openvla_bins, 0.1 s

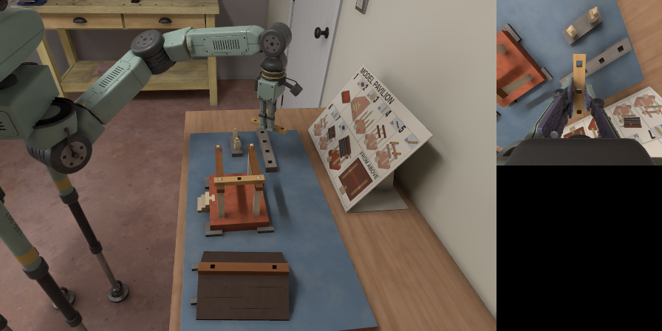R 63 -131 942, -3 76 65, 45 -57 69, 17. Base. Camera 670, 3 -76 -65

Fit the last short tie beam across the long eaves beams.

119 128 111 129 118 119 0 128 128 128
